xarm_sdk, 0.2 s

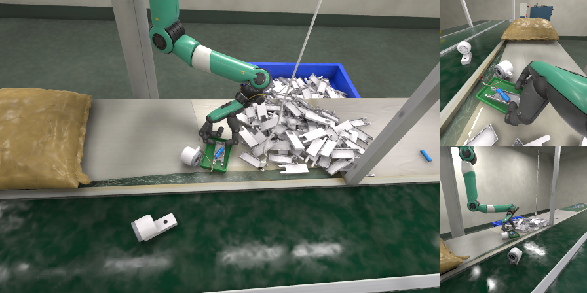R 424 -108 769, 33 -41 -85, -78 -63 0, 23, tips 24 27 133, 25 87 134, 9 55 89. Camera 766 -595 1532, -35 50 -79, 76 64 7
arm.set_servo_cartesian([423.5, -108.2, 768.9, 179.9, -32.1, -51.2])
arm.set_gripper_position(166)
arm.move_thumb(24.3, 27.1, 133.0)
arm.move_index(25.4, 86.8, 134.1)
arm.move_middle(8.8, 54.6, 89.1)

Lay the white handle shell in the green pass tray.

arm.set_servo_cartesian([423.5, -108.2, 771.7, 179.8, -32.1, -51.1])
arm.set_gripper_position(178)
arm.move_thumb(24.4, 26.5, 133.1)
arm.move_index(24.8, 90.3, 134.7)
arm.move_middle(8.8, 54.3, 92.8)
